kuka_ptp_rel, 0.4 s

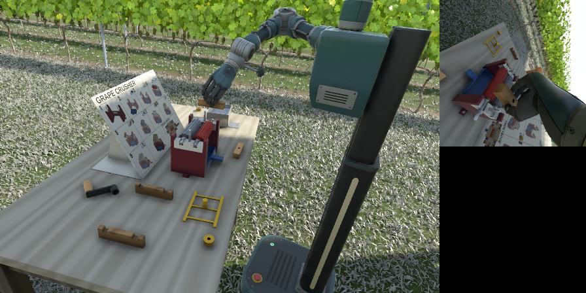R joints 104 36 -112 122 77 -28 -21, 441 75 999, 45 13 -89, -27 96 0, 21, tips 16 29 124, 21 64 125, 4 64 125, -12 60 122, -28 61 109. Torso joints 715. Base. Camera 5 902 1325, 37 -79 -48, -88 -47 8

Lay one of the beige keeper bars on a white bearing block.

PTP_REL {A1 -0.98, A2 -0.60, A3 -1.14, A4 -5.43, A5 6.73, A6 2.05, A7 -9.03}
GRIP(5.7)
SET_torso({t1 -0.9})
